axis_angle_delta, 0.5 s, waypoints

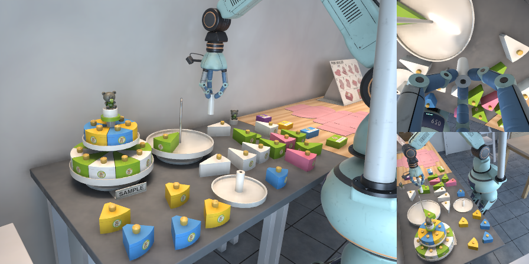R 511 58 215, 0 0 -100, -1 -100 0, 17, tips 0 -17 145, 15 8 146, -14 8 145. Base. Camera -232 819 455, 68 -65 -34, -67 -74 5

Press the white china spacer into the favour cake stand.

position: 1.7 11.1 9.0; rotation: 0.84 0.54 -0.06 0.2; gripper: 0.3; thumb: 0.0 1.1 -0.5; index: -1.5 -0.8 -0.8; middle: 1.4 -0.7 -0.8
base: 0.0 0.0 0.0
